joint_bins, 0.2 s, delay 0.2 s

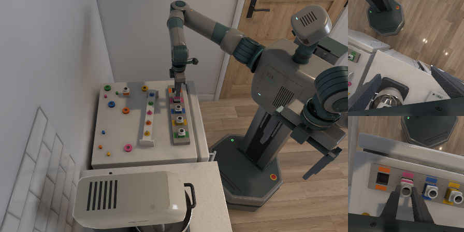R joints 123 83 -121 140 -87 88 -94, 365 -403 950, 0 0 -100, 50 87 0, 27. L joints 146 32 -114 81 -46 106 -135, 538 234 1351, 0 0 -100, 0 100 0, 128. Torso joints 675. Base. Camera 993 278 1940, -41 -45 -79, -77 64 3

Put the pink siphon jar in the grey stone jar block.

127 128 127 128 126 127 128 35 128 128 128 128 128 128 128 255 128 128 128 128
